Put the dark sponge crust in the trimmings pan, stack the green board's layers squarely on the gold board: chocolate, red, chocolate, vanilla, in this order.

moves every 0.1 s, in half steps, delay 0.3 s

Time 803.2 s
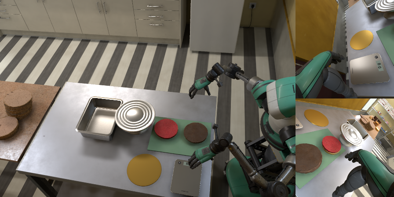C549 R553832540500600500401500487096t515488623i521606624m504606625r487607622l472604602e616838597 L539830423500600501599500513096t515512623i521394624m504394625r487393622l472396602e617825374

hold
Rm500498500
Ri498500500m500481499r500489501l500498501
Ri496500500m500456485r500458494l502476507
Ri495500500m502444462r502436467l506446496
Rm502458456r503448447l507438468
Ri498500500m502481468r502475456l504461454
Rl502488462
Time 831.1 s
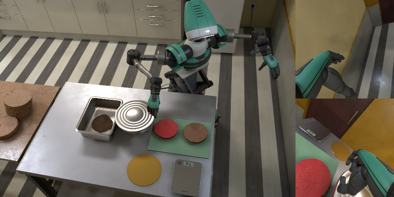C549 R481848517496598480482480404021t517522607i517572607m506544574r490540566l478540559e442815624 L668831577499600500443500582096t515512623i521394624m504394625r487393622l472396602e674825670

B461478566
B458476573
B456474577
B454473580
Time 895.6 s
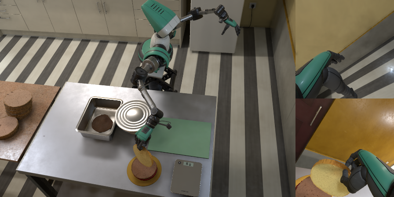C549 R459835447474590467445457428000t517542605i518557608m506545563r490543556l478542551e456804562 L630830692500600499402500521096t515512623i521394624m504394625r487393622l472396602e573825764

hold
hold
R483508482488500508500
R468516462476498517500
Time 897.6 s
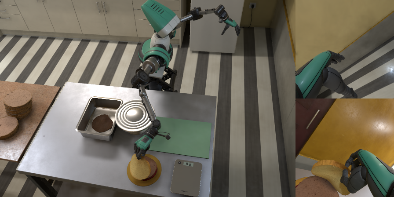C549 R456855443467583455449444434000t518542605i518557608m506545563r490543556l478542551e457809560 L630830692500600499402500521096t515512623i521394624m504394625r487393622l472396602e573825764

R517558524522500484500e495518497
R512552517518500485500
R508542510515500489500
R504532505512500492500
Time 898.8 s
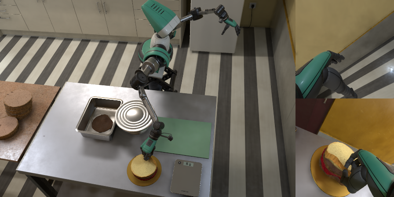C549 R465878455487597482441478423000t518541605i518557608m506545563r490543556l478542551e455812560 L630830692500600499402500521096t515512623i521394624m504394625r487393622l472396602e573825764

R501498504t499483501i498514500m500499508r500499507l501498507
R502498506i499508500m500500506r500500505
R504494505
R504484505t500499500r500500502l500500501
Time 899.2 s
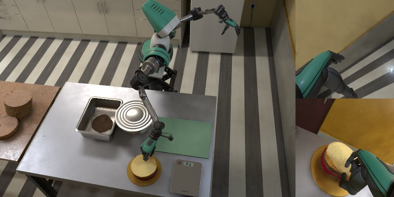C549 R465878456486597482441477423011t517529607i517567608m506543570r490540562l479539555e455812560 L630830692500600499402500521096t515512623i521394624m504394625r487393622l472396602e573825764

R504474507r500500501l500500501
R504460505
R501450504
R501452508
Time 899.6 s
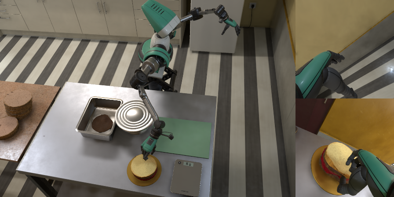C549 R466876457486597482441477423021t516522607i517572607m506543574r490540566l479539559e455811560 L630830692500600499402500521096t515512623i521394624m504394625r487393622l472396602e573825764

R501462521e482482515
R502462544e469470527
R505456566e461458541
R508448580
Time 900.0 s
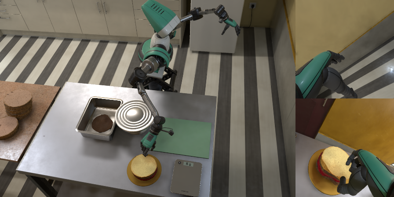C549 R467866459486597482441477423021t516522607i517572607m506543574r490540566l479539560e453807562 L630830692500600499402500521096t515512623i521394624m504394625r487393622l472396602e573825764

R508444586
R509444582502502499500
R507450571
R507462551e478482535
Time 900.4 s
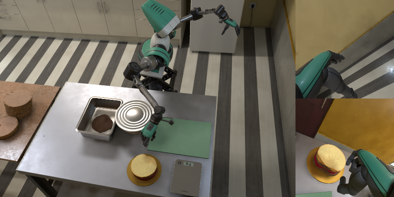C549 R468857472486597481441477423021t516522607i517572607m506543574r490540566l479539560e446799570 L630830692500600499402500521096t515512623i521394624m504394625r487393622l472396602e573825764

R503476533
R501488515
hold
hold
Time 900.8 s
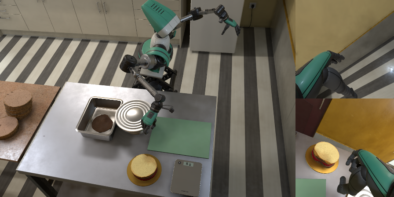C549 R469847486486597482440477423021t516522607i517572607m506543574r490540566l479539560e440791580 L630830692500600499402500521096t515512623i521394624m504394625r487393622l472396602e573825764

hold
hold
hold
hold
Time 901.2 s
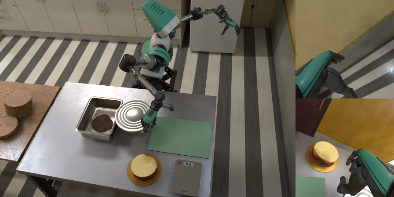C549 R469846487486597482440478423021t516522607i517572607m506543574r490540566l479539560e439791582 L630830692500600499402500521096t515512623i521394624m504394625r487393622l472396602e573825764

hold
hold
hold
hold
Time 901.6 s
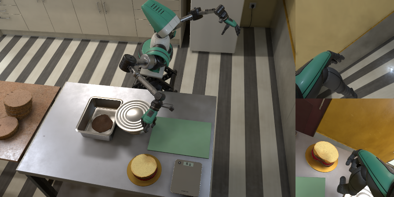C549 R469846487486597483440478423021t516522607i517572607m506543574r490540566l479539560e439791582 L630830692500600499402500521096t515512623i521394624m504394625r487393622l472396602e573825764

hold
hold
hold
hold
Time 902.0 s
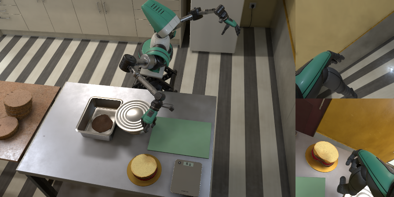C549 R469846487486597483440478423021t516522607i517572607m506543574r490540566l479539560e439791582 L630830692500600499402500521096t515512623i521394624m504394625r487393622l472396602e573825764

done
